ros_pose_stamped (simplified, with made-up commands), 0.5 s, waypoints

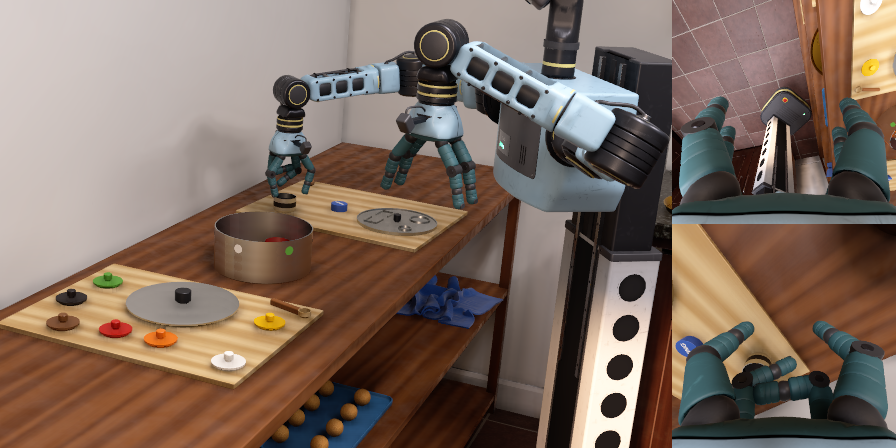R 472 -447 877, 1 0 -100, 95 32 1, 60, tips 19 -39 131, 19 38 131, -19 -19 83, -19 6 118. L 401 348 1108, -1 0 -100, 63 -78 0, 112, tips 19 66 131, 19 -66 131, -19 -66 131, -19 66 131. Base. Camera 899 1820 1536, -22 -93 -30, -97 21 6
right_pose: {position: {x: 0.4722, y: -0.4472, z: 0.8771}, orientation: {x: 0.584, y: 0.812, z: 0.002, w: 0.001}}
right_gripper: {position: 0.0603}
right_thumb: {thumb_x: 0.0186, thumb_y: -0.0387, thumb_z: 0.1313}
right_index: {index_x: 0.0186, index_y: 0.0378, index_z: 0.1311}
right_middle: {middle_x: -0.0186, middle_y: -0.0189, middle_z: 0.0835}
right_ring: {ring_x: -0.0186, ring_y: 0.0060, ring_z: 0.1182}
left_pose: {position: {x: 0.4013, y: 0.3478, z: 1.1076}, orientation: {x: -0.943, y: -0.332, z: 0.003, w: 0.000}}
left_gripper: {position: 0.1117}
left_thumb: {thumb_x: 0.0186, thumb_y: 0.0661, thumb_z: 0.1310}
left_index: {index_x: 0.0186, index_y: -0.0661, index_z: 0.1311}
left_middle: {middle_x: -0.0186, middle_y: -0.0661, middle_z: 0.1311}
left_ring: {ring_x: -0.0186, ring_y: 0.0661, ring_z: 0.1310}
base: {forward: 0.0000, left: 0.0000, turn_left: 0.000}

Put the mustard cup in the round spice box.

right_pose: {position: {x: 0.4474, y: -0.5337, z: 0.8580}, orientation: {x: 0.869, y: 0.495, z: -0.002, w: 0.002}}
right_gripper: {position: 0.0594}
right_thumb: {thumb_x: 0.0186, thumb_y: -0.0382, thumb_z: 0.1305}
right_index: {index_x: 0.0186, index_y: 0.0379, index_z: 0.1312}
right_middle: {middle_x: -0.0186, middle_y: -0.0212, middle_z: 0.0855}
right_ring: {ring_x: -0.0186, ring_y: 0.0103, ring_z: 0.1157}
left_pose: {position: {x: 0.4017, y: 0.3487, z: 1.1071}, orientation: {x: -0.943, y: -0.332, z: 0.003, w: 0.000}}
base: {forward: 0.0000, left: -0.0006, turn_left: 0.000}
